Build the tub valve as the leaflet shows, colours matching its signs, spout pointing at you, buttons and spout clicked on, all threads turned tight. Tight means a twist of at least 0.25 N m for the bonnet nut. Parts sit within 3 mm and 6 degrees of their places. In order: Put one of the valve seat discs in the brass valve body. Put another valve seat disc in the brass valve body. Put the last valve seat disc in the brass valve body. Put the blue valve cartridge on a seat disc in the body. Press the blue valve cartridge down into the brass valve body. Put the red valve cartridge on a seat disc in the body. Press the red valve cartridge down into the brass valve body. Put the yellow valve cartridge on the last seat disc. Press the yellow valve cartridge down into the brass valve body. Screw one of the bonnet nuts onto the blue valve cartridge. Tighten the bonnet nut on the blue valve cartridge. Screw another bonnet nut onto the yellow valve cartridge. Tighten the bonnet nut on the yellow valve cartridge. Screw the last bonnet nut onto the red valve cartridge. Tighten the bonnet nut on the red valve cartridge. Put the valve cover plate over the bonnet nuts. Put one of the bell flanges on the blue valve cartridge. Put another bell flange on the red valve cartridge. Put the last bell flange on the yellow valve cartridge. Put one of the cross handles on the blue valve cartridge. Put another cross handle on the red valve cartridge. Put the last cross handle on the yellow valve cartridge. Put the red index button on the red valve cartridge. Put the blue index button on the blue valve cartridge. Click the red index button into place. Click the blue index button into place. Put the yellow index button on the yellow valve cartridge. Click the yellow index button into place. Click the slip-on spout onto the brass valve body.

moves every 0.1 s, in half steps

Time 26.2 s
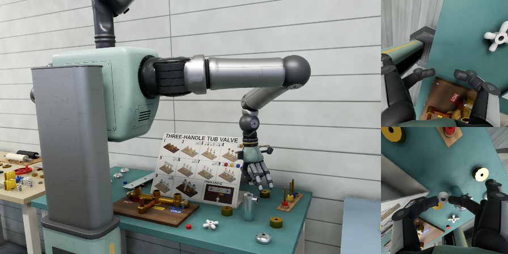C510 R554609541504600494537492407017t500480630i523585642m500514630r477584642e574505485 L388625566497600491520509597033t500527629i523399631m500476631r477399630e331521605

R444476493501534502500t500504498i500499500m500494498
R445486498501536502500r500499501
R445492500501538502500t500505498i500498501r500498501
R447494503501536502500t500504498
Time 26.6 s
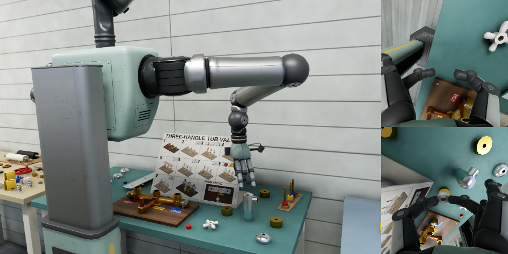C510 R542606541502600494510494401017t500480630i523583642m500514631r477583643e573504487 L388625566497600491521509597033t500527629i523399631m500476631r477399630e331521605

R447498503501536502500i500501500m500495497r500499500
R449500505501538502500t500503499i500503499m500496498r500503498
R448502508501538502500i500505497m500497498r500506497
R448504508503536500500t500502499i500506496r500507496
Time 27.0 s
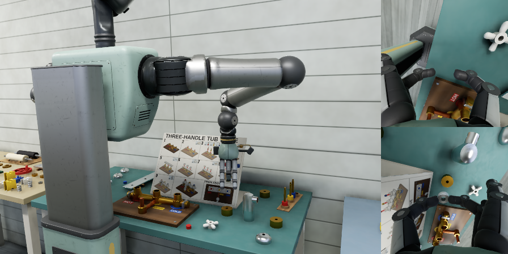C510 R531607542500600495482495402017t500480630i523587641m500514631r477586641e573505493 L388625566497600491521509597033t500527629i523399631m500476631r477399630e331521605

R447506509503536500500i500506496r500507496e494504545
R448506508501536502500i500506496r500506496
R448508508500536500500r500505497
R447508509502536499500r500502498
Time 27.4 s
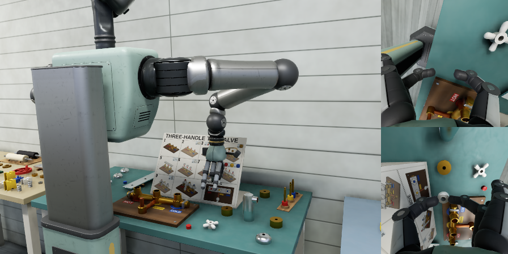C510 R520608544500600496457496410017t500480630i523593637m500514631r477593636e571507503 L388625566497600491520509597033t500527629i523399631m500476631r477399630e330521605

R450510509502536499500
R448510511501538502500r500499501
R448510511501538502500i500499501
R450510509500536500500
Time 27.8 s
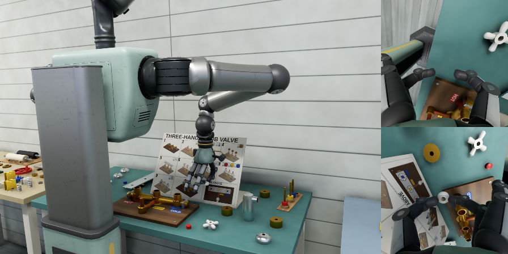C510 R509611547499600497434497425017t500480630i523593637m500514631r477593637e568510513 L388625566497600491520509597033t500527629i523399631m500476631r477399630e331521605

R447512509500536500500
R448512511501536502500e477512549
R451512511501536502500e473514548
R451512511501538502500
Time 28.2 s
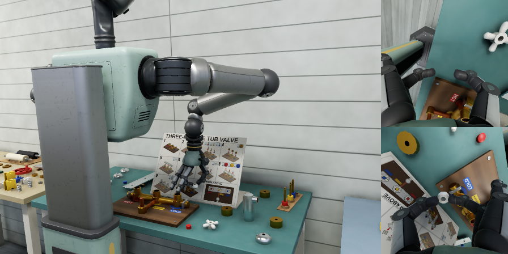C510 R498614550498600498416497446017t500480630i523592637m500514631r477593637e562513524 L388625566497600491521509597033t500527629i523399631m500476631r477399630e331521605

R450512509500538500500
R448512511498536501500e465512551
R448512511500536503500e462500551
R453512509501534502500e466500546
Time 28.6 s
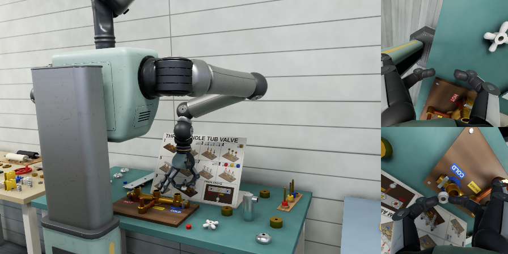C510 R487617552497600499404497471017t500480630i523592637m500514631r477593637e555516535 L388625566497600491521509597033t500527629i523399631m500476631r477399630e331521605

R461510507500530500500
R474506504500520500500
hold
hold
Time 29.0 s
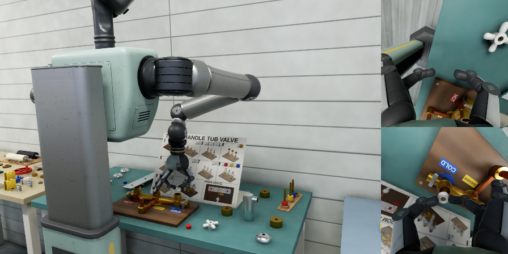C510 R482618554497600499402497482017t500480630i523592637m500514631r477593637e550518540 L388625566497600491521509597033t500527629i523399631m500476631r477399630e331521605

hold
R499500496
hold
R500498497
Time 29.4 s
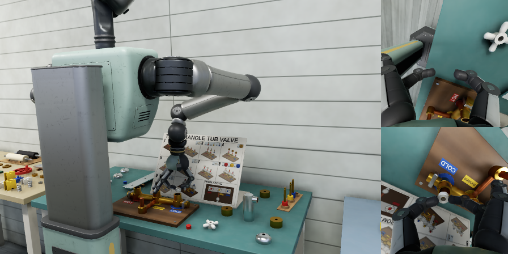C510 R482618553497600499402497482017t500480630i523592637m500514631r477593637e550518540 L388625566497600491521509597033t500527629i523399631m500476631r477399630e331521605

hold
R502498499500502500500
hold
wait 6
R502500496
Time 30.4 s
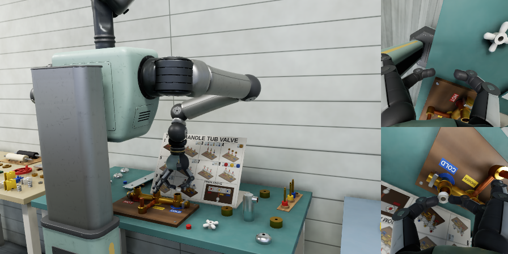C510 R482618553497600499401497483017t500480630i523592637m500514631r477593637e550518540 L388625566497600491520509597033t500527629i523399631m500476631r477399630e331521605

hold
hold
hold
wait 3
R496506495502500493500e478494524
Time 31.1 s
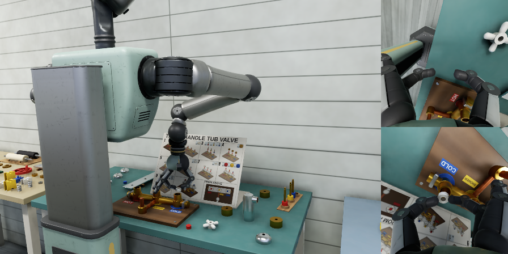C510 R483618553497600499401497483017t500480630i523592637m500514631r477593637e550518540 L388625566497600491521509597033t500527629i523399631m500476631r477399630e331521605

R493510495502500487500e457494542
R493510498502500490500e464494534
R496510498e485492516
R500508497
